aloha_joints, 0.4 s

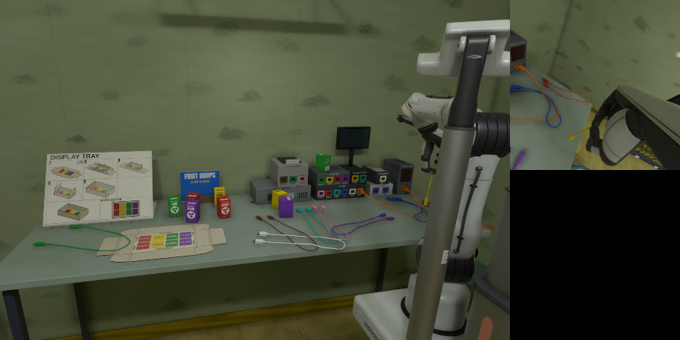R joints 20 -15 106 -64 95 49, 411 -252 1055, 1 1 -100, -6 -100 -1, 0, tips 25 56 155, 26 74 157, 10 64 89, -14 61 79, -31 59 72. Torso joints 344. Base. Camera -563 670 1391, 94 -21 -27, -21 -98 1
[0.343, -0.263, 1.854, -1.116, 1.657, 0.857, 0.00, 0.025, 0.056, 0.155, 0.026, 0.074, 0.157, 0.010, 0.064, 0.089, -0.014, 0.061, 0.079, -0.031, 0.059, 0.072, 0.344, 0.000, 0.000, 0.000]

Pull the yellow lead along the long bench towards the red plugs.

[0.519, -0.231, 2.001, -0.982, 1.270, 1.001, 0.00, 0.025, 0.067, 0.149, 0.028, 0.064, 0.150, 0.010, 0.064, 0.089, -0.014, 0.062, 0.079, -0.031, 0.059, 0.072, 0.344, 0.000, 0.000, 0.000]
